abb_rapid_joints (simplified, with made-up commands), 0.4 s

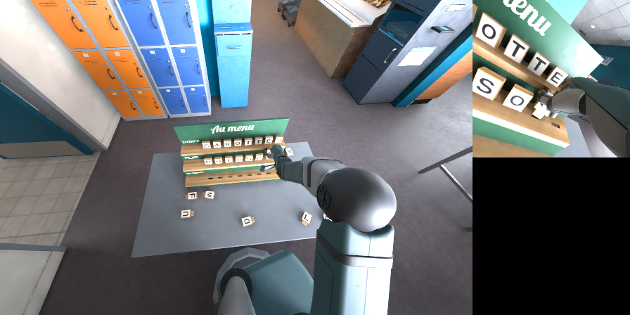R joints -67 46 106 -27 8, 296 601 125, 5 32 -95, 47 83 31, 0, tips 51 64 108, 21 43 63, 4 50 120. Torso joints 710. Base. Head 70 58. Camera -36 238 828, 18 50 -84, 94 -34 0
MoveAbsJ [-66.8,46.4,105.5,-27.2,7.7], v10, fine, tool0;
g_MoveTo 0.0;
Set_thumb [51.1,63.9,107.9];
Set_index [20.8,42.5,63.5];
Set_middle [3.6,50.2,119.5];
Set_torso [710.3];
Set_base [0.0,0.0,0.0];
Set_head [69.9,57.6];

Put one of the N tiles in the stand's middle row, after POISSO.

MoveAbsJ [-66.7,47.6,104.6,-28.0,7.2], v20, fine, tool0;
g_MoveTo 0.1;
Set_thumb [45.4,66.4,107.8];
Set_index [20.9,42.4,63.5];
Set_middle [4.1,48.2,118.5];
Set_head [69.8,57.6];
